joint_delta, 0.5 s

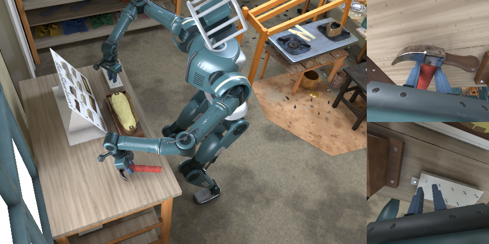R joints 109 57 -125 103 -83 70 12, 446 -307 67, -1 0 -100, 50 -86 -1, 20. L joints 77 28 -81 59 -99 106 6, 530 251 49, -31 12 -94, -41 -91 1, 30. Torso joints 354. Base. Camera 763 1140 1476, -30 -57 -77, -91 40 7

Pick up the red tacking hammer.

R500500500501500500500500 L473490490478488465488470 B500500500
